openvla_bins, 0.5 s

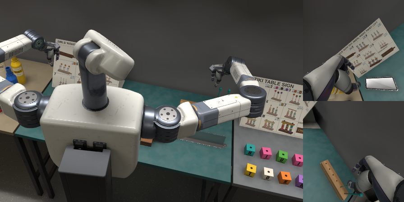R 334 -102 1544, -7 70 71, -21 -70 68, 18, tips 15 24 124, 15 70 126, 7 44 74, -10 40 66, -22 39 60. L -507 -210 1523, -7 70 71, -24 68 -70, 27, tips 15 -18 124, 15 -76 126, 7 -44 74, -10 -40 66, -21 -39 59. Base. Camera 1281, 7 -70 -71

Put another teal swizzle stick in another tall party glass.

161 131 140 128 128 128 45 128 128 128 128 128 128 128 128 128 128 128 128 128 128 128 128 128 128 128 128 128 71 128 128 128 128 128 128 128 128 128 128 128 128 128 128 128 128 128 128
